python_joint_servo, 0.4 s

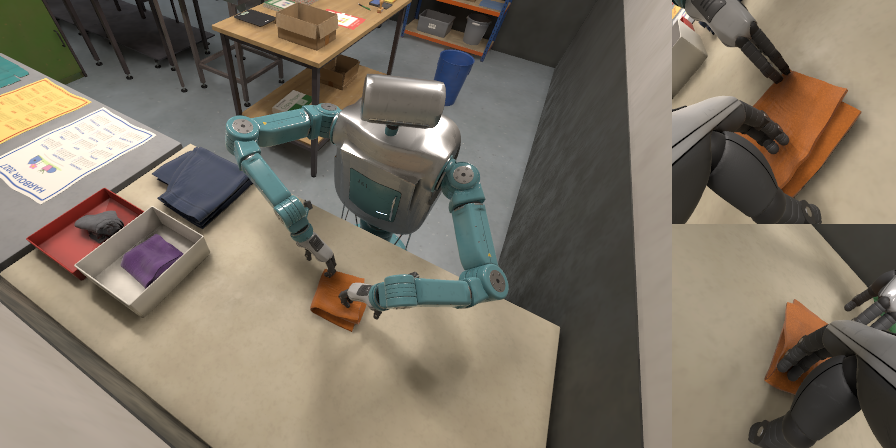R joints 116 27 -107 104 106 -43 -19, 482 -4 828, 1 -5 -100, 2 100 -5, 60, tips 15 9 124, 21 84 125, 4 84 125. L joints 81 41 -52 96 91 -91 -40, 536 184 851, 0 17 -99, -3 99 17, 70, tips 15 -5 125, 21 -89 126, 4 -89 125. Torso joints 157. Base. Camera 907 268 1684, -54 -29 -79, -55 83 7
right.servo_j([2.022, 0.476, -1.864, 1.820, 1.856, -0.750, -0.338])
right.gripper.move(0.060)
right.move_thumb(0.015, 0.009, 0.124)
right.move_index(0.021, 0.084, 0.125)
right.move_middle(0.004, 0.084, 0.125)
left.servo_j([1.415, 0.717, -0.911, 1.676, 1.580, -1.587, -0.691])
left.gripper.move(0.070)
left.move_thumb(0.015, -0.005, 0.125)
left.move_index(0.021, -0.089, 0.126)
left.move_middle(0.004, -0.089, 0.125)
torso.move(0.157)
base.move(0.000, 0.000, 0.000)

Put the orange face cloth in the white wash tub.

right.servo_j([2.060, 0.504, -1.842, 1.847, 1.869, -0.770, -0.287])
right.move_thumb(0.016, 0.009, 0.124)
right.move_index(0.021, 0.085, 0.125)
right.move_middle(0.005, 0.083, 0.125)
left.servo_j([1.403, 0.757, -0.860, 1.743, 1.578, -1.527, -0.511])
left.gripper.move(0.076)
left.move_thumb(0.016, -0.001, 0.125)
left.move_index(0.021, -0.093, 0.126)
left.move_middle(0.004, -0.093, 0.125)
